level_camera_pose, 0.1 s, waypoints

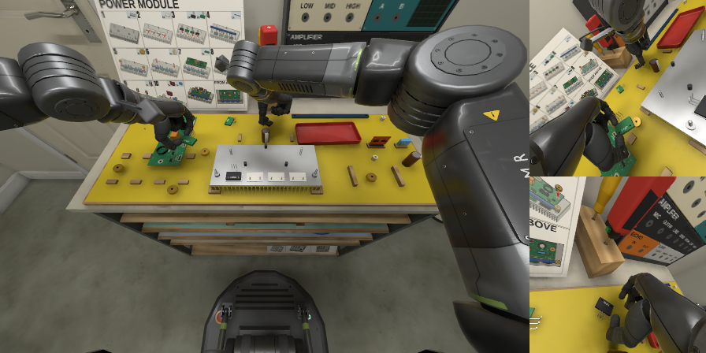R 21 375 456, 0 100 0, 64 0 77, 17, tips 17 25 107, 17 70 107, 6 43 74, -10 41 66, -21 39 59. L -204 327 316, 0 100 0, -37 0 -93, 8, tips 18 -30 106, 18 -63 108, 6 -45 63, -10 -42 56, -22 -42 51. Base. Head 0 45. Camera 411, 0 84 54, 100 0 0
R505594364500600500564500577017t500500500i500500500m500500500r500500500l500500500 L449582329500600500463500407008t500500500i500500500m500500500r500500500l500500500 B500500500 E500500

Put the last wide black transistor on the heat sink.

R505594364500600500563500577018t501500500i500500501r500500499 L473581317501600500484500401000t501495497i501507497r501501501l501501500 E497498
